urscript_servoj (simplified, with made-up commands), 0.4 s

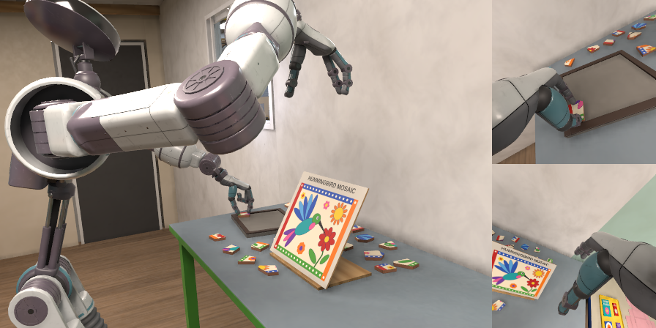R joints 107 54 -56 113 -107 101 -129, 648 -243 547, 0 0 -100, 100 0 0, 119, tips 21 -14 152, 30 130 154, 6 130 155. L joints 59 84 -70 106 62 -29 43, 601 502 45, 2 -20 -98, -100 -7 0, 15, tips 21 -34 153, 23 -84 155, 9 -56 78. Torso joints 532. Base. Camera 221 -1223 538, 23 96 -16, 97 -24 -6
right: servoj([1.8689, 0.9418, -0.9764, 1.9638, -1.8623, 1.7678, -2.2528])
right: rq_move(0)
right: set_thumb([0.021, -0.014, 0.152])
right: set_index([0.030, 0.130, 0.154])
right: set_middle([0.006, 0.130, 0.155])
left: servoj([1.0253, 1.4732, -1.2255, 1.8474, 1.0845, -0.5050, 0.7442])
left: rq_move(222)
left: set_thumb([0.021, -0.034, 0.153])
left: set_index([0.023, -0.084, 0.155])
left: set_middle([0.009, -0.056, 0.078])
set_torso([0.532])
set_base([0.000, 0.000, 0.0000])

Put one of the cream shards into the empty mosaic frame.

left: servoj([1.0370, 1.4744, -1.2402, 1.8487, 1.0814, -0.5025, 0.7488])
left: rq_move(255)
left: set_thumb([0.022, -0.043, 0.151])
left: set_index([0.024, -0.076, 0.153])
set_base([0.000, 0.000, 0.0003])
